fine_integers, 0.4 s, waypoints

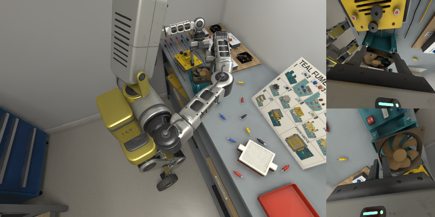R 524 73 976, 0 0 -100, -83 55 0, 11. L 516 194 975, -16 -37 -91, 92 -40 0, 78. Base. Camera -21 -414 1640, 20 52 -83, 86 -49 -10
52392,7290,97578,-14847,27681,50,1117,51598,19383,97488,23991,15701,-5110,7789,0,0,0

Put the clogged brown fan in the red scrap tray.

52477,7169,95663,-14809,27665,-68,1117,51608,19377,97476,23990,15697,-5107,7789,-20,-1,1
